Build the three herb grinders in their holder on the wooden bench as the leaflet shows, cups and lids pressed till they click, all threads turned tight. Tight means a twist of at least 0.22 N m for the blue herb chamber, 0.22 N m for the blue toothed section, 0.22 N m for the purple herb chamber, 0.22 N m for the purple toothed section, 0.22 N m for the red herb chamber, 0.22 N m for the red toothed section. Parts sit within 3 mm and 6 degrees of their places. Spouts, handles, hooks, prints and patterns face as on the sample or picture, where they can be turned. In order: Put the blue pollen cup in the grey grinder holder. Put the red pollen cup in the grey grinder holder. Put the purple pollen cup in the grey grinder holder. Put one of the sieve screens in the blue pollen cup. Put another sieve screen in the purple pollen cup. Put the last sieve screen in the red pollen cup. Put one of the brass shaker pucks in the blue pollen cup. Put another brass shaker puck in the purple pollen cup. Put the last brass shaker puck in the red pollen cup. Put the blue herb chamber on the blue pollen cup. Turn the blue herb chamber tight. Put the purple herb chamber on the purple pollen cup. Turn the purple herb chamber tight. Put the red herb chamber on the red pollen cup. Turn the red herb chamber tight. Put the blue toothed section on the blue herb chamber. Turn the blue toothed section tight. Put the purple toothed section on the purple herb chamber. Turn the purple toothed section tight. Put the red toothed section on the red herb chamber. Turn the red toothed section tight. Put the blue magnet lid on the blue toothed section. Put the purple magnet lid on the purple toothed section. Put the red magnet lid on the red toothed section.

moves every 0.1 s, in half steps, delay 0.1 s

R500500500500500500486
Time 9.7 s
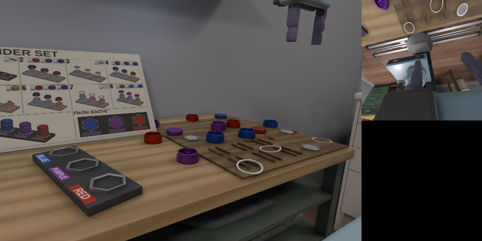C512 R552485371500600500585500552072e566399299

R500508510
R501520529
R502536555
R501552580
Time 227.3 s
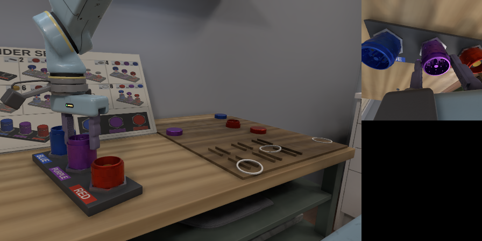C512 R447535364499600500589501454051e506450320

R514502513498586498500
R513502509498568498500
R509502506498554498500
R507502503498544498500
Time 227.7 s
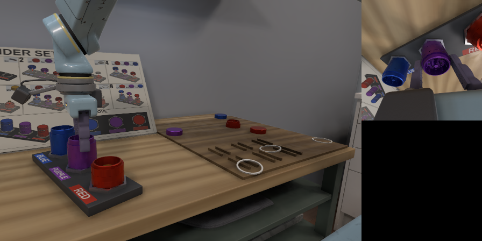C512 R450535366500600500548501412051e504452316

R508502502498540500500e493512484
R508502502498540500500e493512484
R508502502498540500500
R508502502498538500500
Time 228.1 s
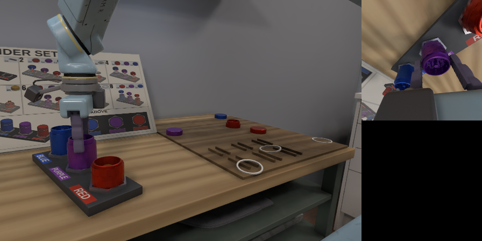C512 R452535367500600501519501402051e502455312

R508502500498540500500
R508502500498540500500
R506502499498530500500
R504502499498520500500
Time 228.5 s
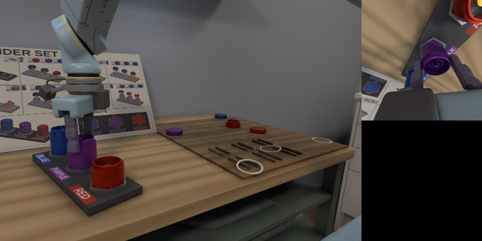C512 R454535367500600501491501400051e502456310

R502502498498516500500
R502502500498514500500
R502502500498514500500
R502502498498516500500
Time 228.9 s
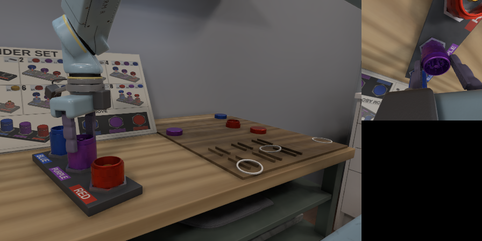C512 R454535367500600501481501402051e501457308

R500500500500500500500
hold
hold
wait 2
R500500502500498500510
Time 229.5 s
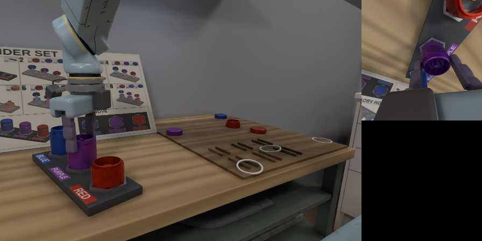C512 R454535367500600500481501402051e501457308

R501500504500500500508
R501500504
hold
hold
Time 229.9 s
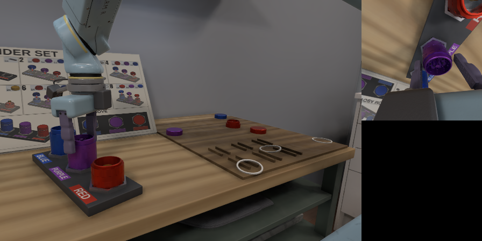C512 R454535367500600500481500402059e501457309

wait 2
R500480500
R502456502500498500503
R509430514500488500500
R522422533500478500500
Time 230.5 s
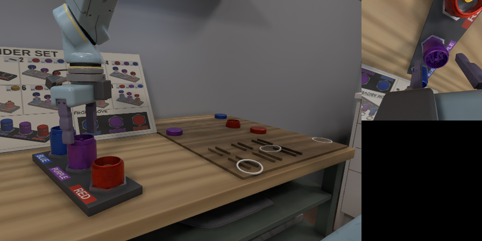C512 R455529368500600501483501402062e503454309

R544446557500460500500
R559484575500446500500
R567508586500440500500
R568514582500440500500
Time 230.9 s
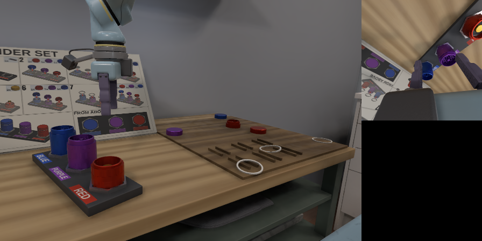C512 R465520381500600501515501401062e509444318

R568516580500438500500
R568516580498438498500
R570516579500438498500
R571516577500438500500
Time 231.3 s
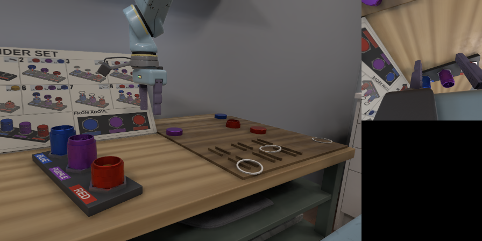C512 R479524399500600500558500419062e515440334

R571516573500438500500
R573516575500438500500e538498568
R574516571500440500500
R576516572500440500500
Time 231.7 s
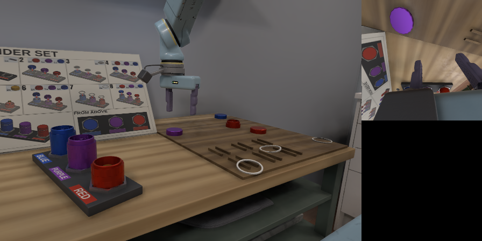C512 R495527416500600501588500453062e524438350

R578516572500438500500
R580516573500438500500
R580516571500438500500
R582516571500438500500
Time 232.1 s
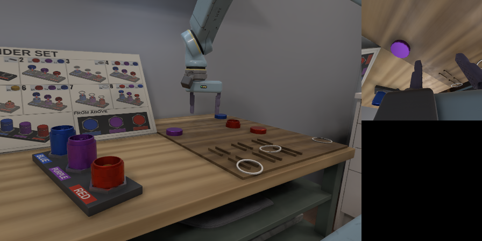C512 R512531432500600500600500498062e535439365

R584516569500440500500
R586516570500440500500
R584516569502442500500
R579514564502446502500
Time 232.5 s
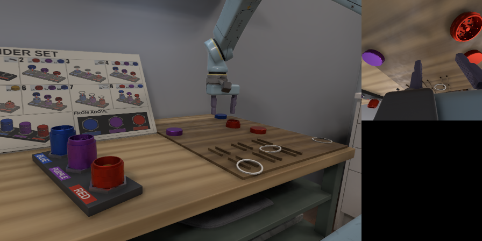C512 R530534447500600500591500542062e548442379

R561510551500458500500
R542508535500472500500
R519504516502484500500
hold
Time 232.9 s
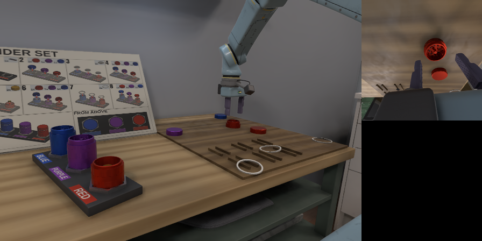C512 R542536457500600500575500566062e559447388

R498500500500500500500
R498500500
hold
R500502498
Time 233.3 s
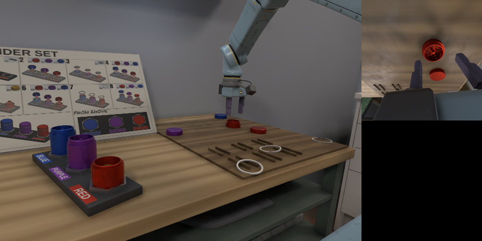C512 R542536457500600500575500567062e560447389

R498514498
R499524496
R498532498
R500532500500502500500
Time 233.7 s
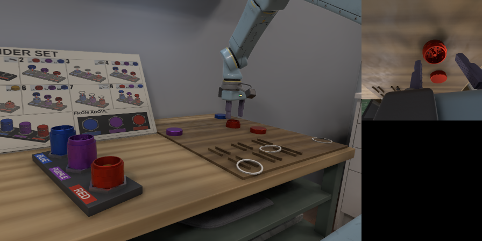C512 R542540457500600500575500567062e560448389

R502528500
R502520500
R502510500
R500504502500500500460
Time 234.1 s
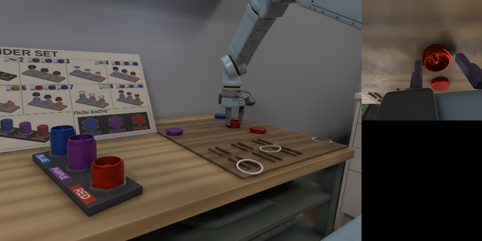C512 R542545457500600500575500566062e559451391

R500500502500500500460
R502500502500500500460
R502500500500500500460
R500500500500500500490
